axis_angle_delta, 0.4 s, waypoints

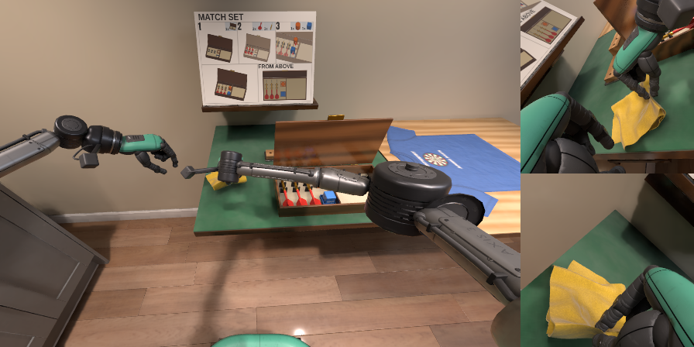R 580 108 48, 16 4 -99, 97 17 17, 0, tips 14 36 125, 17 50 125, 6 44 64, -9 41 57, -21 40 52. L 551 274 131, 13 -22 -97, -52 82 -26, 10, tips 15 -29 124, 15 -65 126, 7 -43 74, -10 -40 66, -21 -39 60. Base. Head 0 39. Camera 127 0 512, 72 -1 -69, -1 -100 0

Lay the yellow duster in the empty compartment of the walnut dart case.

right position: -0.7 -1.2 6.4; rotation: -0.25 0.93 -0.27 3.0; thumb: 0.4 2.4 -1.0; index: 0.4 -2.1 -1.1; middle: 0.0 0.1 -0.2; ring: -0.1 0.1 -0.1; little: 0.0 0.2 -0.2
left position: 0.0 0.0 0.0; gripper: 1.0; thumb: 0.0 0.0 0.0; index: 0.0 0.0 0.0; middle: 0.0 0.0 0.0; ring: 0.0 -0.1 0.0; little: 0.0 0.0 0.0
base: 0.0 0.0 0.0
